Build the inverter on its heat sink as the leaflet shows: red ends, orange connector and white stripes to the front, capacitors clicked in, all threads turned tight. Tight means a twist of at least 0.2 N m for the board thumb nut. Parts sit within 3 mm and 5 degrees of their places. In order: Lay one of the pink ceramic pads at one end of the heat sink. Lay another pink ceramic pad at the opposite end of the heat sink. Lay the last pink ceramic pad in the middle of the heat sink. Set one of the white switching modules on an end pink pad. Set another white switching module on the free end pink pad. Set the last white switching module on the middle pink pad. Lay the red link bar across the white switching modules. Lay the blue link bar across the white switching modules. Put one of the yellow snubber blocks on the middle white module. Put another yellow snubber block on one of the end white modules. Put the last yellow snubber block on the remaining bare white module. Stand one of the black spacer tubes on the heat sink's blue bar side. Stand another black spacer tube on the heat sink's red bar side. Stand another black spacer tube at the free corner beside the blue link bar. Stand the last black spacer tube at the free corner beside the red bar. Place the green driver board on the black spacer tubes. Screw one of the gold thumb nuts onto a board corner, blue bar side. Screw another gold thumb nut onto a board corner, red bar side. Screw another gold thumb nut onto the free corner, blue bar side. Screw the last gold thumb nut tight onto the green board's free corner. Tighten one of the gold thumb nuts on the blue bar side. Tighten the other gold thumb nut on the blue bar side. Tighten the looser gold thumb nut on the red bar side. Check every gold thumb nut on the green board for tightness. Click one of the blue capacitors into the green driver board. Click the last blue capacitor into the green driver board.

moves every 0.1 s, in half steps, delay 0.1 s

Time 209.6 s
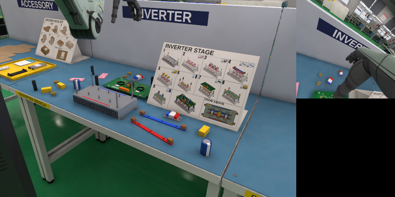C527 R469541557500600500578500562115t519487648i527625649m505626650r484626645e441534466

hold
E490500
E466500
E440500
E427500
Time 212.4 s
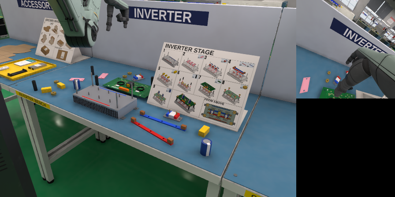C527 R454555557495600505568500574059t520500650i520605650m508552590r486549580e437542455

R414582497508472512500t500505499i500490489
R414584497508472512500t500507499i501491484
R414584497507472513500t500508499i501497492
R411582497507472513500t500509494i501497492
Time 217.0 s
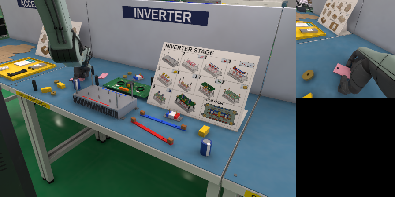C527 R394628556462593503508500600022t522528629i523584630m508552590r487549580e428550442

Ri500495500
Rt500502500i500495500
Rt500499500i500499500m500500499
Rt500503499i500497499m500500497r500500498
Rt501506498i501495497m500499496r500500496
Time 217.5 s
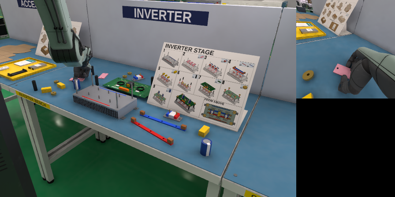C527 R394628556462593503508500600019t522529629i523580631m508552589r487549580e428550442

Ri501494497m500500496
Rt500508498i501491497m500500496r500500496
R500496500m500500496r500500497
R500476500m500500496r500500497
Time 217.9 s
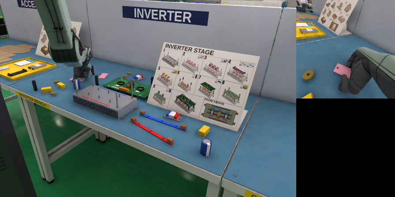C527 R394627556462593503508500600018t522529629i523581631m508552583r487549574e428550442

R500448500t500508497m500500496r500501497
R500418500
R500396497m501500496r500501497
R504382493499496501500
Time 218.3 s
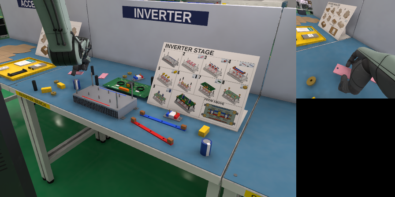C527 R394611556463593504508499600018t522529630i523581631m508552579r487550571e429552438

R509388483499490501500m500501498r500501497
R525418460500480500500
R543452434499468501500m500502499r500501498
R551480421499462501500
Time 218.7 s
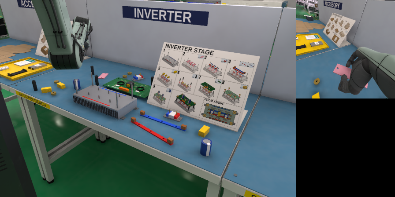C527 R399592547462593498494499600018t522530630i523581631m508553576r487551568e432554432

R554494418499458501500
R553500413497456500500
R556500411497456500500
R559502405497454500500
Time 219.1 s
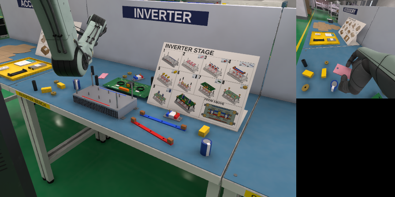C527 R411591527465593487463499593019t522530630i523581631m508554576r487551567e437556424

R562502402497450500500
R563502398497448500500
R562502400497450500500
R560512401497452500500
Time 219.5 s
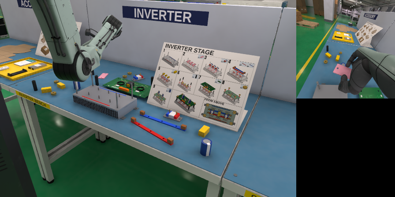C527 R425592505473593476432500574019t522530630i523581631m508554576r487551567e440558419

R554528409497454500500
R540556437496468501500
R522580465497482500500
R509578486
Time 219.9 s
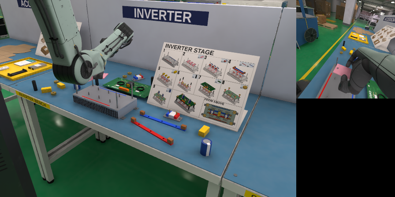C527 R434603490479593469417500555019t522530630i523581631m508554576r487551567e441558416

R502558496
R500530500
hold
R500500500500500500500
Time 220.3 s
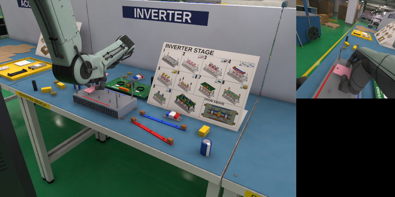C527 R434611490480593468416500555019t522530630i523581631m508554576r487551567e441558416

hold
hold
hold
R501500501499500499500
R503500503496498498500
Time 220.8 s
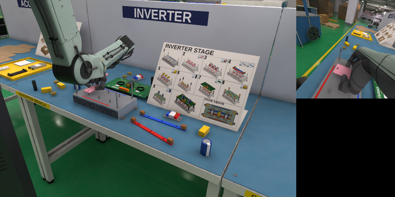C527 R434611490480593468416500555019t522530630i523581631m508554576r487551567e441558416

R501500504496498498500
R501500504496498498500
R501502504
R501506501
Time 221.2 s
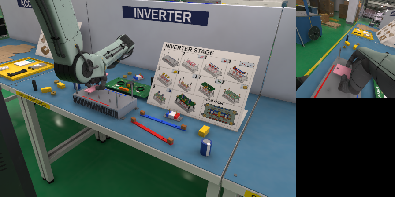C527 R435611490481592465415503553019t522530630i523581631m508554576r487551567e442557418

R500510497
R499510499
R500508500
R501508501
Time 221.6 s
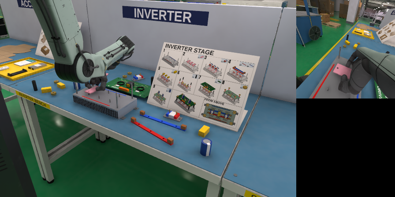C527 R434614490481592465415503553019t522530630i523581631m508554576r487551567e442558418

R500508500
R500508500
R500510500
R500508500
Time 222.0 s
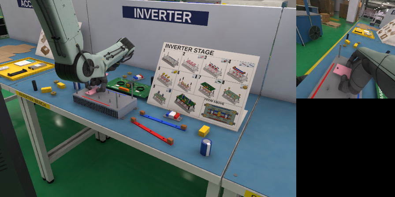C527 R435615490481592465415503553019t522530630i523581631m508554576r487551567e442557419

R500504500
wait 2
Rt501504498i501496498
Rt500499500i500499500
Ri500501500
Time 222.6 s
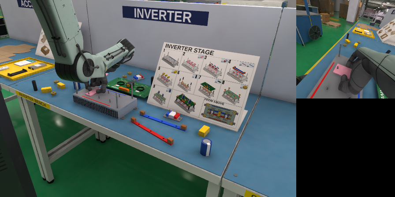C527 R435616490481592465415503553019t522530630i523581631m508554576r487551567e442557419

Rt500499500
Rt500499500i500502500
Rt500498500i500502500
R500498500
R500474500t500496500i499505500m500500501r500500501
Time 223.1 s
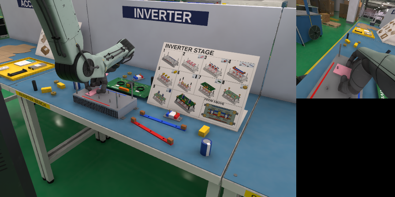C527 R435616490481592465415503553023t522527630i523583631m508554576r487551567e442557419

R501446501499504501500t499494501i499507500m500499506r500498506
R510424507499520501500t500496499m500499507r500499506
R518416513500536500500m499500507r500499507
R526430522500552500500m499500507r500499506
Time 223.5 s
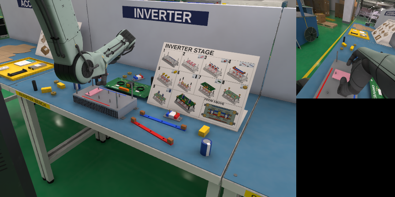C527 R436601492476592468424503565030t522522629i522590631m508553583r487550574e442558416

R532454528500564500500m500499506r500499505
R533474529500570500500m500499504r500499503
R533486529500570500500
R532494530501570499500m500500501r500500501
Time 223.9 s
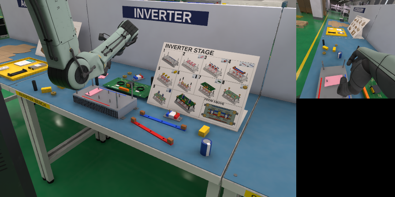C527 R443594499464592484465503594030t522522629i522590631m508552589r487548579e439559407

R530500529501570499500
R528502526501566499500
R526500525501560499500
R525500523503556497500
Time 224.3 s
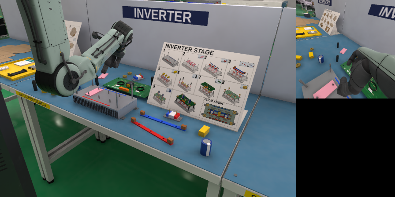C527 R449593506460592503514503599030t522522629i522590631m508552589r487549580e434560398

R521502522503552497500
R518502519501548499500
R518500519500544497500
R517502517500542497500
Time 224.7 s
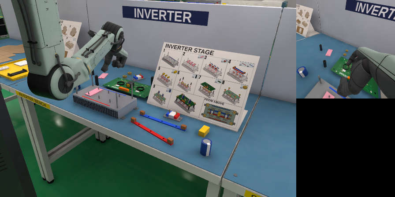C527 R454593511465592517549502587030t522522629i522590631m508552589r487549580e433560394

R514502517501540499500
R514500517501538499500
R515500516499538499500
R514500517499538499500
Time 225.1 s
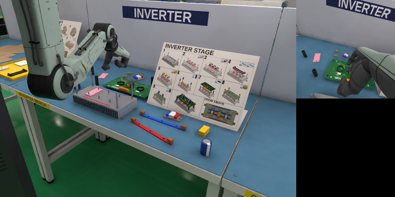C527 R457594515472592527573502568030t522522629i522590631m508552589r487549580e433560394

R515500519501538499500
R515500519501540499500
R515500519499542499500
R517500520499544499500
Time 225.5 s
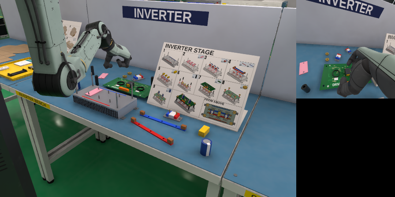C527 R461594519483592534590501543030t522522629i522590631m508552589r487549580e434560400

R518500522500546500500
R516502523500550500500
R516502526499552499500
R519502529499554499500
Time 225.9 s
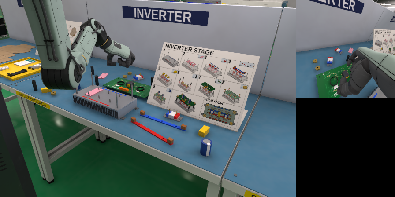C527 R466594525497592538600501506030t522522629i522590631m508552590r487549580e435559412

R522506529497558500500
R522512529497558500500
R519520529499556499500
R518530524499550499500
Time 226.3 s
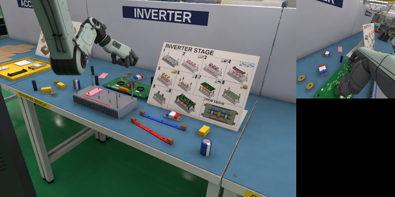C527 R471597531514593535593500463030t522522629i522590631m508552590r487549580e434554433

R514536520499540501500
R510540513499526501500
R507540507500514500500
R504524502500506500500
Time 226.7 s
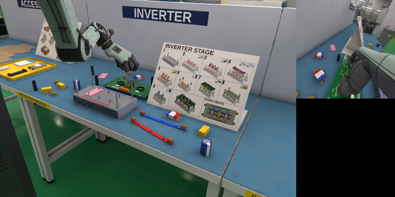C527 R474606534521593531582500443030t522522629i522590631m508552590r487549580e434549445

R500508500
hold
hold
hold
B503500506
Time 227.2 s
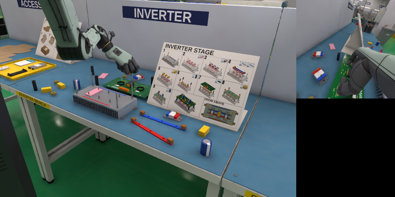C527 R474607534521593530582500443030t522522629i522590631m508552590r487549580e434548445

B510500516
B518500529
B524501540
R501502504 B529501550
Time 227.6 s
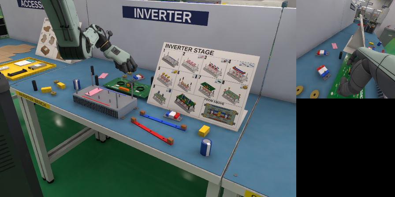C527 R469606541519593532586500448030t522522629i522590631m508552590r487549580e435548451

B533502555
R497500500 B535502558
B535502557
B533502555
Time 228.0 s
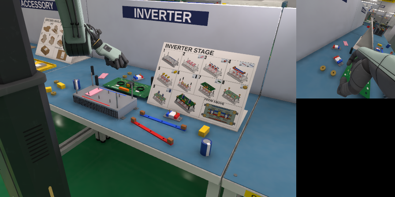C527 R452607557513593535593500464030t522522629i522590631m508552590r487549580e434548463

B530502551
B526501543
R499498498 B521501532
B514501522
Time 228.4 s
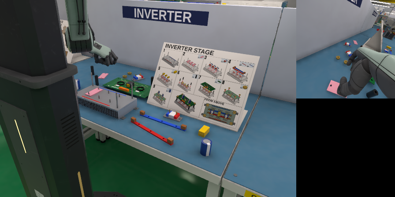C527 R435607569508593536597500478030t522522629i522590631m508552590r487549580e432548472

R502498499 B506500510
R503498497
hold
hold
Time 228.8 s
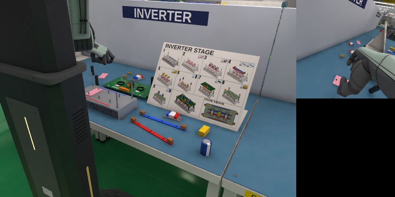C527 R433607571507593536598500480030t522522629i522590631m508552590r487549580e432548473

hold
hold
hold
hold
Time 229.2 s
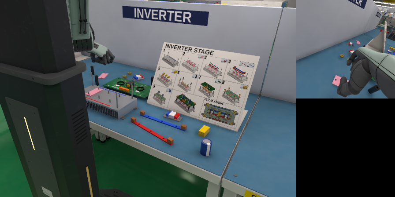C527 R433607571507593536598500481030t522522629i522590631m508552590r487549580e432548473

R495526498
R489558498
R489574498500498500500
R493576498
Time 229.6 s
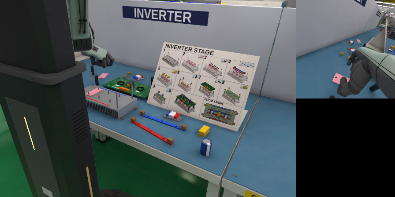C527 R431615571507593536598500481030t522522629i522590631m508552590r487549580e430547475

R499564496
R499542498
R500520500
hold
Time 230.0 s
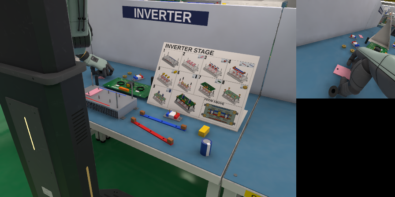C527 R430627570507593537598500481030t522522629i522590631m508552590r487549580e429545478

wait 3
R500502500
hold
hold
Rt500502500i500499500
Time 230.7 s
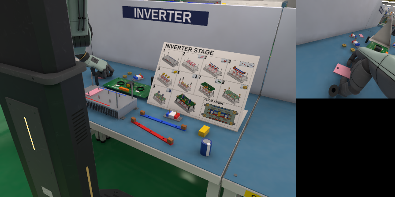C527 R431628570507593536598500481030t522522629i522590630m508552590r487549580e429545478

Rt500505500i500495500
hold
Rt500504500i501495500
Rt500504500i501495500
Ri501495500
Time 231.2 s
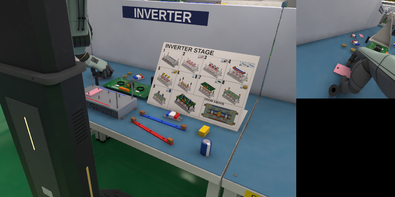C527 R430628570507593536598500481022t522527629i523584630m508552590r487549580e429545478

Rt500503500i500495500
Rt500498500i499500500
Rt500501499i500498499m500500499r500500499
Rt501505498i501495498m500500496r500500496
Rt500503499i500497499
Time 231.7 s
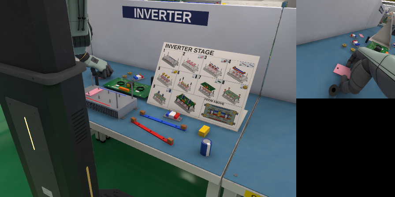C527 R430628570507593536598500481019t522529628i523581630m508553589r487549579e429545478

Rt500504499i501495499m500500496r500500496
R502498499i501494498m500500496r500500497
R505484496t500504498m500500496r500500497
R514468491500502500500t500505498i501493498m500500496r500501497
